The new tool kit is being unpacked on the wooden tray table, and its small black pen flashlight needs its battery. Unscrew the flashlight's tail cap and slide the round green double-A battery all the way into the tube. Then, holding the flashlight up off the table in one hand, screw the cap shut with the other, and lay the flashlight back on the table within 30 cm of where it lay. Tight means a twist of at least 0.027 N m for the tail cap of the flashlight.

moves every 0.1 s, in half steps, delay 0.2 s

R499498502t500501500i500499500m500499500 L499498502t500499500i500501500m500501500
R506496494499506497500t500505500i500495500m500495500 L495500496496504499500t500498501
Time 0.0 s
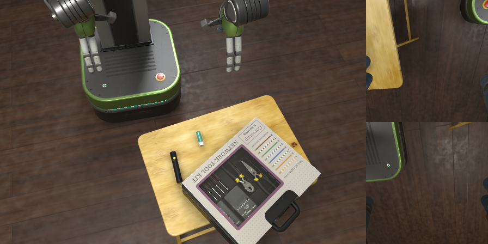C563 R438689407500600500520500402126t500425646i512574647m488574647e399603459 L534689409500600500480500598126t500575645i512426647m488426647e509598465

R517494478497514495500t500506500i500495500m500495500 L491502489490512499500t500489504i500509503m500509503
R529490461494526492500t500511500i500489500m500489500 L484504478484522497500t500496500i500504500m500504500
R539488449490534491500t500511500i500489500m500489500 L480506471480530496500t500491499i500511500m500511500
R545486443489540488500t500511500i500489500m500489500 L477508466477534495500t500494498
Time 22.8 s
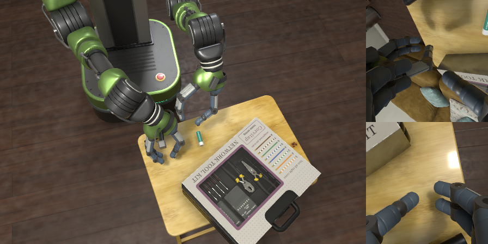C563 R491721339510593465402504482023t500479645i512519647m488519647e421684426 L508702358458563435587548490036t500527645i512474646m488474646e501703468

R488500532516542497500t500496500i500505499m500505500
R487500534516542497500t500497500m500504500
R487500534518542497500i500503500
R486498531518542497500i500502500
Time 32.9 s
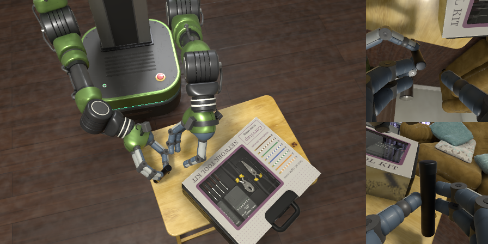C563 R489718323563515424437453438011t500487644i512516646m488514646e407694432 L501699327463583459558487420034t500526645i512475646m488476646e501689443

R502496482472482502500 L484524484499502497500
R501496490481488500500 L490516493
R501496496t500525487m500474486
hold
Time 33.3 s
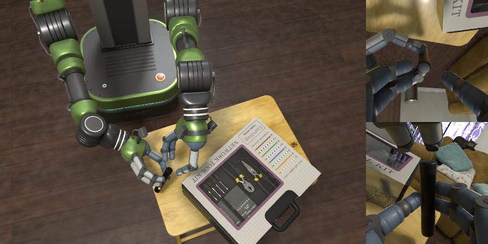C563 R490718319572501431445441441011t500487644i512516646m488514646e408689425 L498703324463584460555485418034t500526645i512475646m488476646e500688442

hold
hold
hold
hold
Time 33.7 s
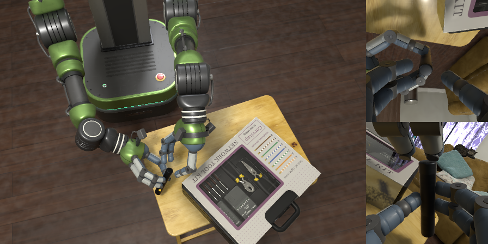C563 R490717318574499432446439442011t500486644i512516646m488514646e408689425 L497704323463584459555484418034t500526645i512475646m488476646e500688442

hold
L502498501
hold
hold
L499498502
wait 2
L496506499501500498500t500498500i500501500m500501500
L491514495t500494498i500504499m500504499
L488520490503500499500t500499500i500501500m500501500
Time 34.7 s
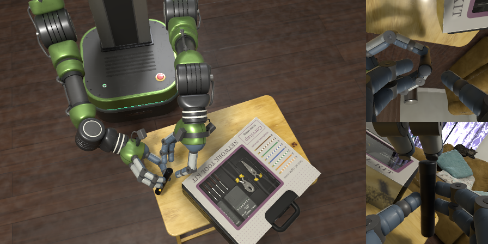C563 R490717319574499432446439442011t500486644i512516646m488514646e408689425 L498704323463584459555484418033t500526645i512475646m488476646e500688442

L488520490503502499500t500495499i500504499m500504499
Lt500499501i500502501m500502501
L496506499t500497500i500502500m500502500
Lt500492498i500507499m500506499
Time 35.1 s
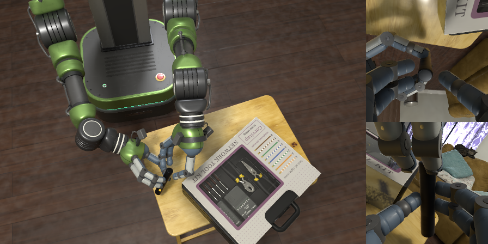C563 R490717318574499432446439442011t500486644i512516646m488514646e408689425 L496707322464585461555485418026t500522645i512478646m488479646e499687441

Lt500499500i500501500m500501500
Lt500496499i500504499m500504499
Lt500499502i500503501m500503501
hold
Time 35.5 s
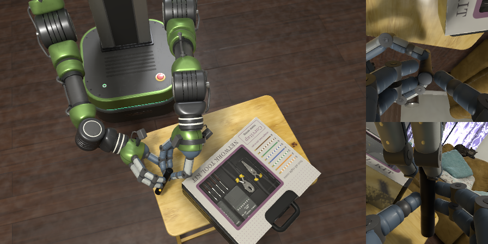C563 R490717319574499432446439442011t500486644i512516646m488514646e408689425 L496708321464585461554485417018t500517644i512482646m488482646e499687441

Lt500498501i500503501m500503501
Rt500525487i500475488 Lt500495500i500505500m500504500
Lt500497500i500505500m500505500
Lt500501500i500505500m500501500
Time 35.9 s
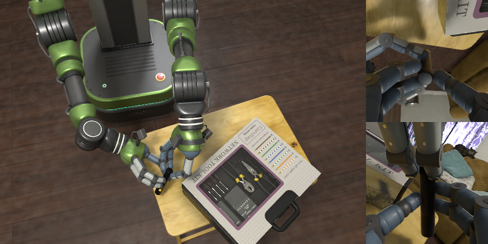C563 R490718319574499432446439442011t500486644i512516646m488514646e408689425 L496708321464585461554485417013t500515646i512485647m488485647e499687441

Lt500496498i500502499m500504498
Lt500489495i500505497m500507497
Lt500484493i500509496m500511496
Lt500484493i500510495m500512495
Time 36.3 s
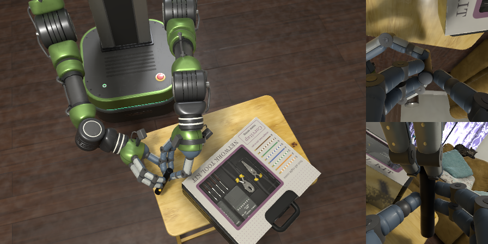C563 R490717318574499432446439442011t500486644i512516646m488514646e408688425 L496708321464585461554485417011t500515646i512488647m488486647e499687441

L499498502503492503500t500486494i500510496
L499498502515462517500
L499498502530428532500
L499498502541402544500
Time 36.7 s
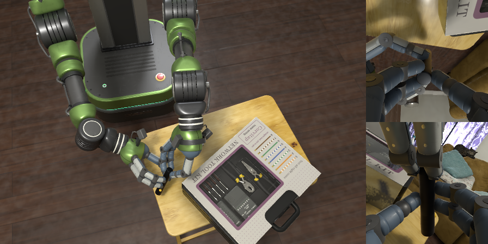C563 R490717319574499432446439442011t500486644i512515646m488514646e408689425 L496708321464585461557487419008t500512645i512489646m488486646e499686440

L501498503546392548500
L501498503548388549500
L501498503548388549500
L501496504548388549500
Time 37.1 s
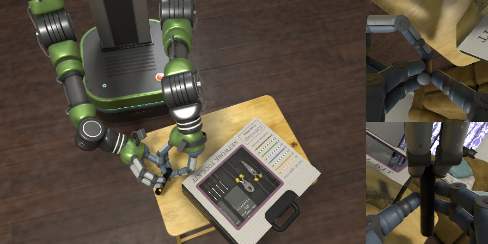C563 R490717318574499432446440442011t500486644i512516646m488513646e408688425 L496708322463584461590522462008t500512645i512489646m488486646e497679432

L501496504547390550500
L499496504547390550500
L499498504549390551500
L499496504549390551500
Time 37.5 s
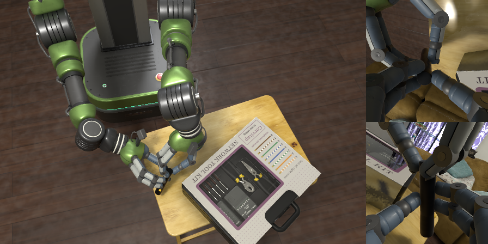C563 R490717318574499432446440442011t500486644i512516646m488513646e408688425 L496708322464584460580550532008t500512645i512489646m488486646e498666422

L498496506549390551500
L498496506549390551500
L498496506548390553500
L498496506548388553500
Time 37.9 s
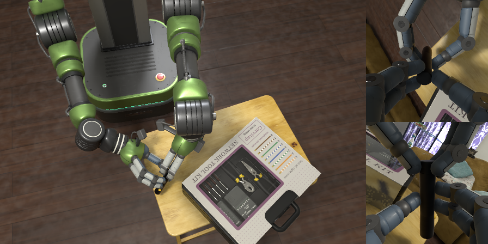C563 R490718318573499432446440442011t500486644i512516646m488513646e408688425 L495708322465585460524549584008t500512645i512489646m488486646e503651415

L498496506546388552500e539472496
L498494506546388552500
L498496506546388552500
L498496506546388554500
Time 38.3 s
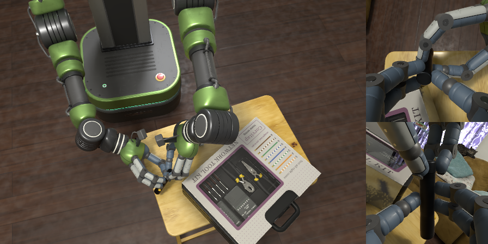C563 R490718318573499432446440442011t500486645i512516646m488513646e408688425 L495708321465585461453520586008t500512645i512489646m488486646e509644414

L498496506544388554500
L499496504544388554500
L499496504544390554500
L499496502544388554500
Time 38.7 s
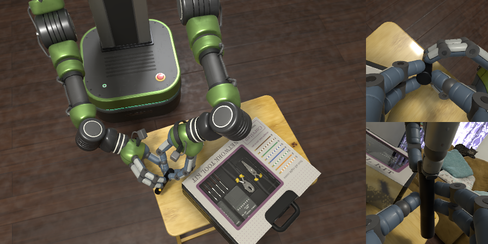C563 R490718319574499432446439442011t500485645i512515646m488513646e408688425 L495708322466586461409481537008t500512645i512489646m488486646e511664423

L499498502544388554500
L499498502544388554500
L499496502541394551500
L500496500527424536500
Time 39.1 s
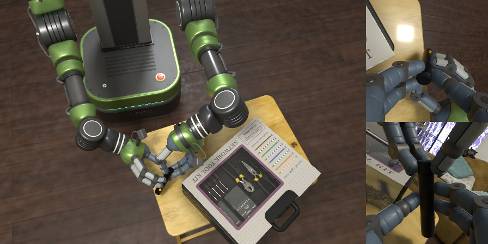C563 R490718319574499432446439442011t500485645i512515645m488513646e408688425 L495708322465586462418453467008t500512645i512489646m488486646e509679434

L500496500512460521500
hold
L499498502499496502500
hold
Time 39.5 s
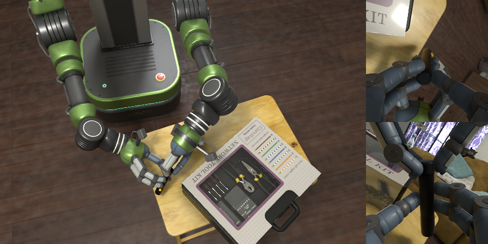C563 R490717319574499432446439442011t500485645i512515645m488513646e408688425 L495707322464585461449447432008t500512645i512489646m488486646e507684439

L499496502
Lt500493498i500505499m500507498
Lt500501500i500501500m500501500
Lt500501500i500499500m500499500
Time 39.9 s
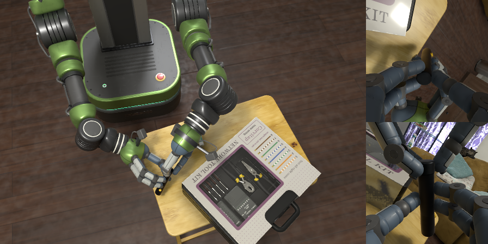C563 R490717319574499432446439442011t500485645i512515645m488513646e408688425 L495707321464585461450447431008t500512645i512489646m488486646e507684439

Lt500502500i500497500m500497500
Lt500503499i500496499m500496499
Lt500506500i500492500m500494500
Lt500506500i500492500
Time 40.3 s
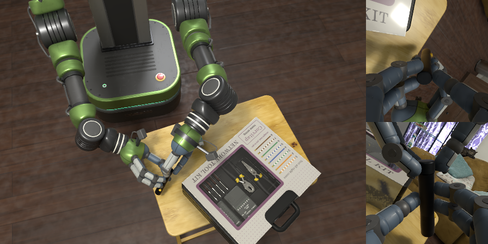C563 R490717319574499432446439442011t500485645i512515645m488513646e408688425 L495707321464585461450447431014t500515645i512486646m488483647e507684439

Li500495500m500497500
Li500498500m500499500
hold
L499500504492520491500
L499500504477554474500t500501501
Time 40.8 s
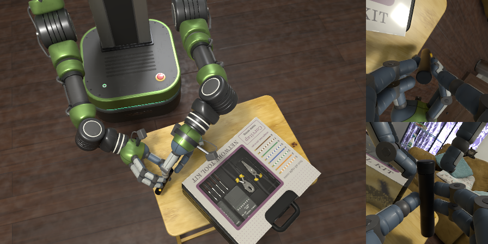C563 R490718319574499432446439442011t500485645i512515645m488513645e408688425 L495707321464585461450447431025t500521645i512479646m488479647e507684439

L499498502465586459500
L499496502456604453500
L499494504455610450500
L499496504453612450500
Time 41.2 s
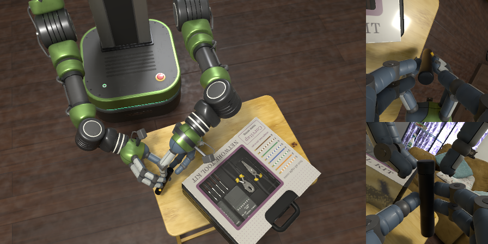C563 R490717319574499432446439442011t500485645i512515645m488513645e408688425 L495708322465585461423450460026t500522646i512479646m488479647e510678433

L499496504453612450500
L496496505454612452500
L498496506455610450500
L498496506455610450500
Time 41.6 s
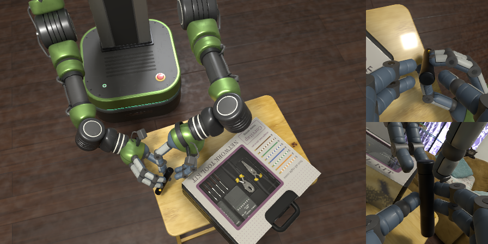C563 R490717318574499432446439442011t500485645i512515645m488513645e408688425 L496708322465585460408477530026t500522646i512479646m488479647e512662422

L498494508455612448500
L498494508455612448500
L498496508455612448500
L498496508455610448500
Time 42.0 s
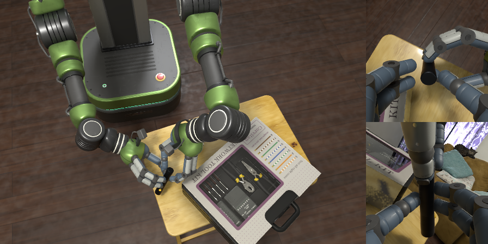C563 R490717318574499432446439442011t500485645i512515645m488513645e408688425 L496708322465585460446516583026t500522646i512479646m488479647e509645414

L500496506455610448500
L500498506454610448500
L501498504454610448500
L501498504454610448500
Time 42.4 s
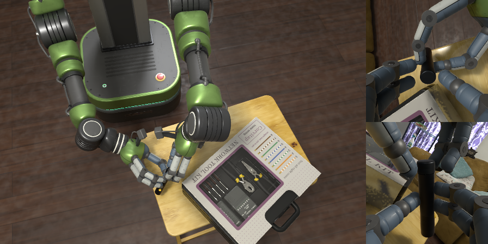C563 R490718319574499432446439442011t500485645i512515645m488513645e408688425 L496708322464585461516547587026t500522646i512479646m488479647e503652416

L501498503454610448500
L501498503454610448500
L501498503454610448500
L499498502454610448500
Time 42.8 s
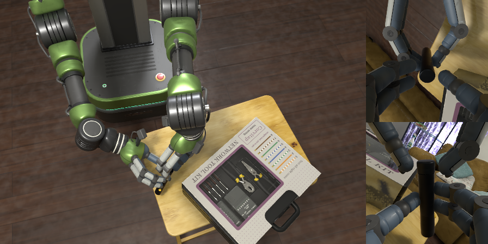C563 R490717319574499432446439442011t500485645i512515645m488513645e408688425 L496708322464584461576551540026t500522646i512479646m488479647e498667423

L499498502454610448500
L499498502453610450500
L501498503453608450500
L501496503453608450500
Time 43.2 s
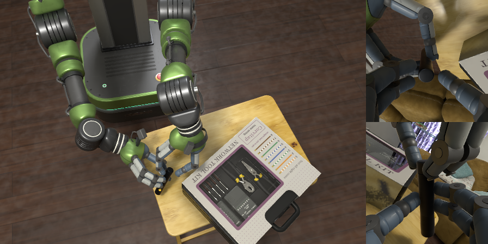C563 R490717319574499432446439442011t500485645i512515645m488513645e408688425 L496707322464585462592525469026t500522646i512479646m488479647e497680433

L502496501459588458500
L502496501474554475500
hold
L499498502497506497500
